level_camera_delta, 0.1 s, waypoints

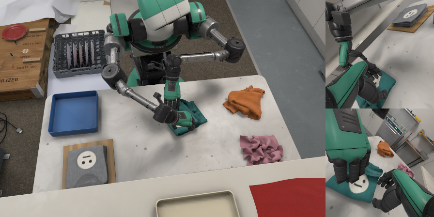R 103 1007 542, 0 100 -1, 93 0 37, 42, tips 15 18 124, 21 75 126, 4 75 125, -13 76 122, -28 78 109. L 42 1009 664, 0 100 0, 6 0 100, 42, tips 15 -18 124, 21 -75 125, 4 -75 125, -12 -75 122, -28 -77 109. Base. Camera 1093, 1 85 53, 100 -2 0

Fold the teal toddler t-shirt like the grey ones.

R497503500500500500501t500500500i500500500m500500500r500500500l500500500 L498501500500483499501t500500500i500500500m500500500r500500500l500500500 B500500500
